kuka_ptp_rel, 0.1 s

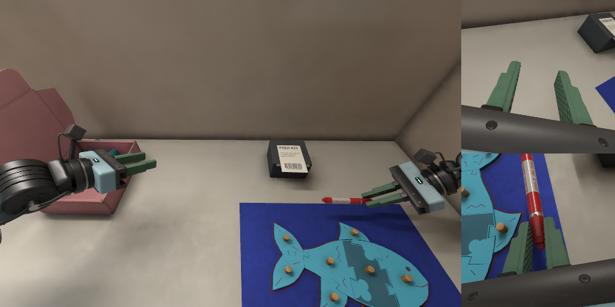R joints 68 74 -51 92 -52 72 -87, 459 -363 73, 2 76 -65, 100 -2 0, 14. L joints 63 70 -46 127 -122 29 23, 522 215 157, 67 -61 -43, -62 -77 12, 40. Torso joints 388. Base. Head 0 46. Camera 201 0 513, 70 0 -72, 0 -100 0

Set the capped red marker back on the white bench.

R: PTP_REL {A1 0.97, A2 -2.23, A3 -0.27, A4 -1.95, A5 -1.63, A6 0.47, A7 0.44}
R: GRIP(0.3)
L: PTP_REL {A1 -0.36, A2 -0.11, A3 0.93, A4 0.51, A5 -2.84, A6 3.68, A7 3.39}
